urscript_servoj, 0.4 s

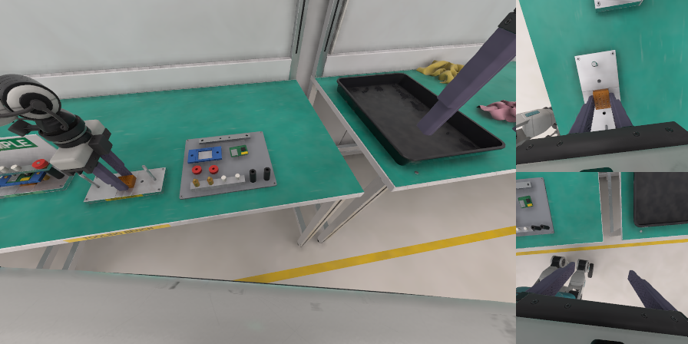R joints 135 61 -100 107 -59 111 -129, 359 -300 286, 0 0 -100, 0 -100 0, 128. L joints 115 78 -123 109 -88 80 -48, 395 413 25, 1 0 -100, 97 22 1, 35. Torso joints 291. Base. Camera 142 3 445, 59 4 -81, 6 -100 0
servoj([2.3534, 1.0609, -1.7393, 1.8755, -1.0367, 1.9410, -2.2576]) # right
rq_move(0) # right
servoj([2.0078, 1.3635, -2.1538, 1.9053, -1.5400, 1.3931, -0.8329]) # left
rq_move(186) # left
set_torso([0.291])
set_base([0.000, 0.000, 0.0000])

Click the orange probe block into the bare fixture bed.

servoj([2.3531, 1.0461, -1.7390, 1.8588, -1.0339, 1.9451, -2.2592]) # right
servoj([1.9446, 1.3607, -2.1347, 1.8942, -1.5568, 1.3553, -0.8361]) # left
rq_move(205) # left
set_torso([0.288])
set_base([0.000, 0.000, 0.0002])
